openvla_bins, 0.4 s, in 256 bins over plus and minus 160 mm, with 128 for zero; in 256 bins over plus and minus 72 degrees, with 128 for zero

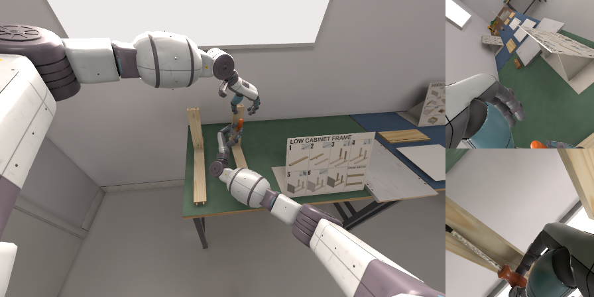R 85 -110 858, 77 -64 7, -63 -73 28, 6, tips 22 40 152, 25 78 154, 9 56 79. L 95 -176 740, -5 46 89, -99 9 -10, 47, tips 21 -24 153, 34 -92 154, 9 -92 154. Base. Head 2 46. Camera 1538, 0 -70 -72

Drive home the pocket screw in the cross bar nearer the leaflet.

128 131 132 128 128 128 0 129 128 127 128 127 127 128 128 128 125 143 156 128 128 128 100 128 128 128 128 128 128 128 128 128 128 128 128 128 128
